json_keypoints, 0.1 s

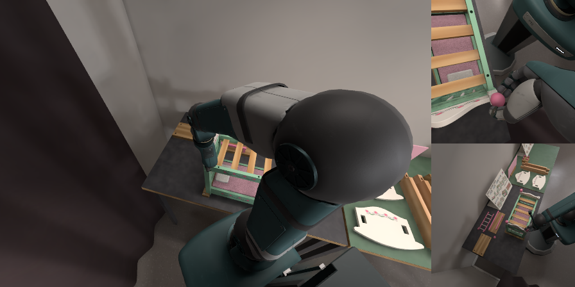R 381 -10 342, 60 -9 -80, -79 12 -60, 31, tips 15 24 124, 21 70 125, 4 70 125. Base. Camera 9 138 895, 57 -29 -77, -45 -89 0
{"arm": {"points": [309.6, 0.3, 437.5, 401.5, -13.2, 357.3, 360.9, -7.2, 326.3], "thumb": [15.4, 23.5, 124.2], "index": [21.4, 69.9, 125.3], "middle": [4.2, 70.0, 125.3]}, "base": [0.0, 0.0, 0.000]}

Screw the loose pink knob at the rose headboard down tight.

{"arm": {"points": [309.8, 1.5, 435.5, 398.1, -13.1, 352.7, 364.2, -7.5, 326.8], "thumb": [15.3, 26.7, 124.2], "index": [21.4, 64.9, 125.3], "middle": [4.3, 65.0, 125.2]}}
